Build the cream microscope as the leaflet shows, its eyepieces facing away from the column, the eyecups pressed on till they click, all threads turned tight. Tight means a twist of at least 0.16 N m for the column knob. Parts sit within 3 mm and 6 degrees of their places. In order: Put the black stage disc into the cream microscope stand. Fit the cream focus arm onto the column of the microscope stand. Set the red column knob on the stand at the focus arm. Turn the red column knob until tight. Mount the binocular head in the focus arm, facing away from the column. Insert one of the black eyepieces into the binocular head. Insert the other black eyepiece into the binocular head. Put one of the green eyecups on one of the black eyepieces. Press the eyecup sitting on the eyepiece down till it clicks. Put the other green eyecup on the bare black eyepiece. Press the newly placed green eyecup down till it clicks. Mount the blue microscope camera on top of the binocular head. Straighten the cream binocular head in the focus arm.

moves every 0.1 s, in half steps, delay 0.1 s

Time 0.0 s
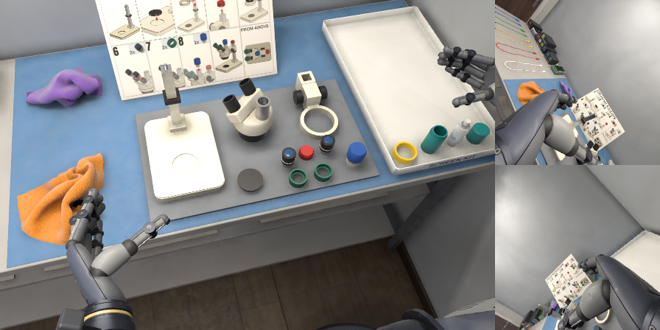C559 R596645384400502507507496600096t515488623i521606624m504606625r487607622l472604602e667692296 L459638313541507591590482461096t515512623i521394624m504394625r487393622l472396602e507696241

hold
B501500504
B504500516
B508500533
R496500502 L498502500 B511500548
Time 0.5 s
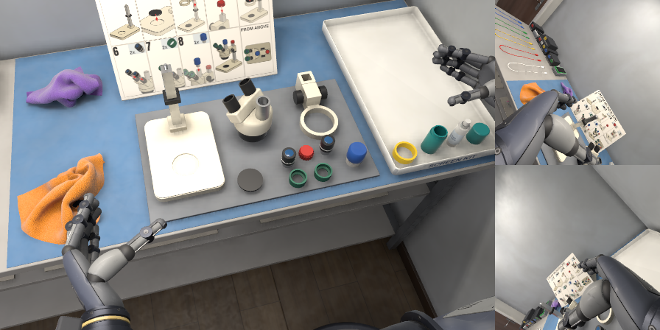C559 R590645386400502502502496600096t515488623i521606624m504606625r487607622l472604602e665692301 L456638309537507593592482465096t515512623i521394624m504394625r487393622l472396602e507696239

L496502500 B514501558
R496500500 B516501566
L498500498 B517501569
B517501569
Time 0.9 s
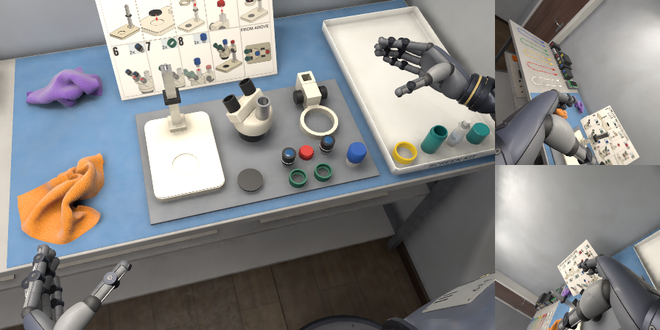C559 R561645391401502483483496598096t515488623i521606624m504606625r487607622l472604602e651692321 L445638289518507598597482483096t515512623i521394624m504394625r487393622l472396602e508696230

B516501565
B514501557
B511501545
L502498500 B508500530
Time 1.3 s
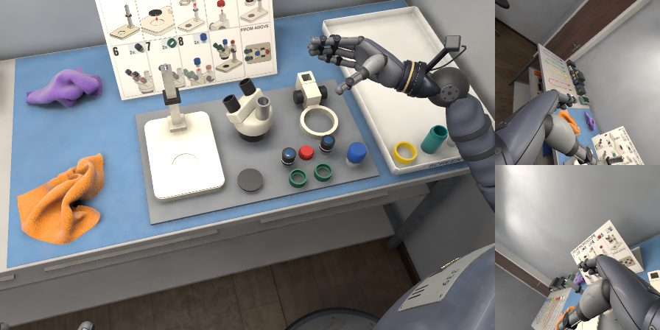C559 R534646390406502466466496594096t515488623i521606624m504606625r487607622l472604602e636692338 L438639269501507600598482500096t515512623i521394624m504394625r487393622l472396602e511696223

B504500514
R506500501 L502498504
hold
R502498500 L502500500
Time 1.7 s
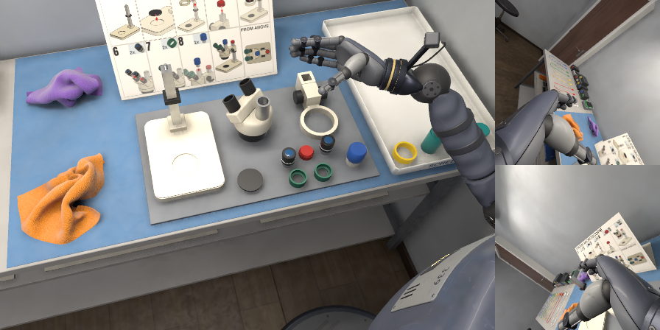C559 R531646390407502464464496593096t515488623i521606624m504606625r487607622l472604602e634692340 L438638267498507600598482503096t515512623i521394624m504394625r487393622l472396602e511696222

hold
hold
hold
hold
R500502500 L500502500
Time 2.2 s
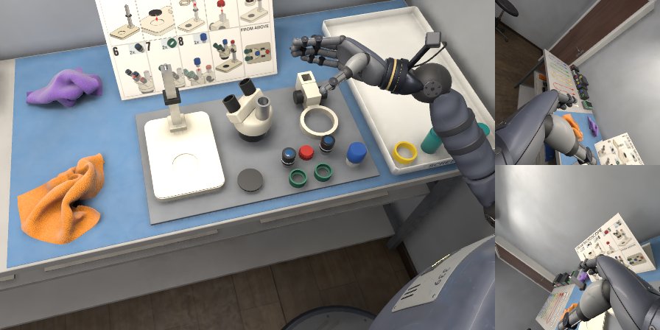C559 R531645390407502464464496593096t515488623i521606624m504606625r487607622l472604602e634692340 L438638267498507600598482503096t515512623i521394624m504394625r487393622l472396602e511696222

R500512500e500512500 L500512500e500512500
R500530500e500530500 L500530500e500530500
R500544500e500542498 L500544500e502542500
R500550500e502544496 L500548500e506544503
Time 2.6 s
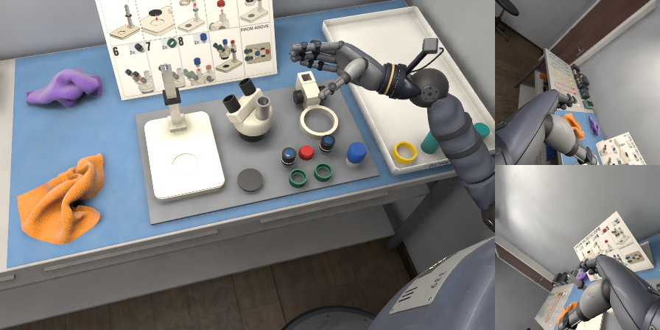C559 R531651390407502464464496593096t515488623i521606624m504606625r487607622l472604602e634698339 L438644267498507600598482503096t515512623i521394624m504394625r487393622l472396602e512701222

R500548500e502542496 L500548500e508544503
R500542500e500540500 L500542500e500542500
R500528500e495540508 L500528500e487538495
hold
